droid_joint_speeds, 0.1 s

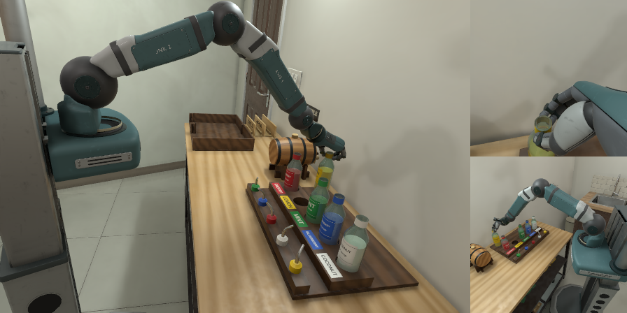R joints 14 58 80 -9 53, 799 -142 182, 50 38 -78, 59 -80 -1, 21, tips 15 28 124, 24 64 125, 6 64 125. Torso joints 781. Base. Camera -22 -701 540, 53 75 -39, 83 -55 8

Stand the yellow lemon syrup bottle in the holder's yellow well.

[0.07, -0.39, 0.53, -0.17, 0.01, 0.94, 0.000, 0.000, 0.000, 0.000, 0.000, 0.000, 0.000, 0.000, 0.000, 0.000, 0.000, 0.000, 0.00]
